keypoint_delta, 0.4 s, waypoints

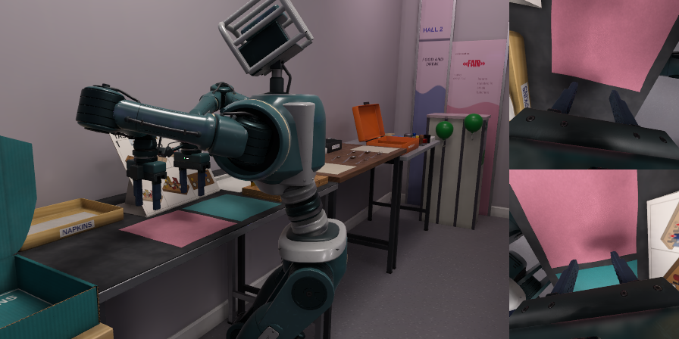R -193 329 1343, 0 100 0, -84 0 54, 59. L -296 328 1187, 0 100 1, 83 0 -56, 59. Base. Camera 1263, 0 19 98, 100 0 0

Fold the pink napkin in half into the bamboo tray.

R522513505501500500501500499 L522513505501500501501500501 B500500500
